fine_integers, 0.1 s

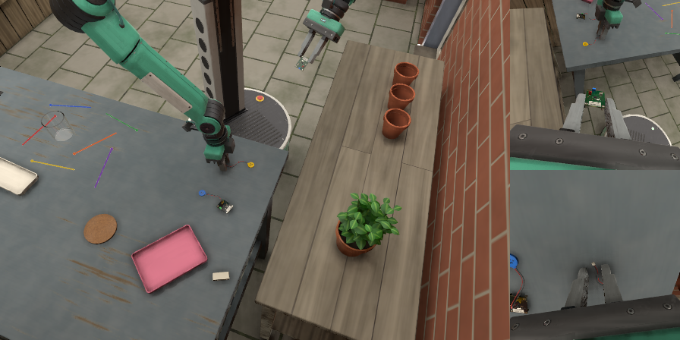R 517 -393 13, 10 7 -99, -65 76 -1, 20. L 458 -36 214, 12 -69 -71, -98 -17 0, 29. Camera 1060 -678 902, -44 33 -84, 59 80 0
51664,-39265,1324,-10420,28418,432,1982,45835,-3603,21424,19356,-16238,7958,2892

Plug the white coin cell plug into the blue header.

51563,-39097,1290,-11050,28190,489,1993,45849,-3593,21416,19355,-16246,7979,1886
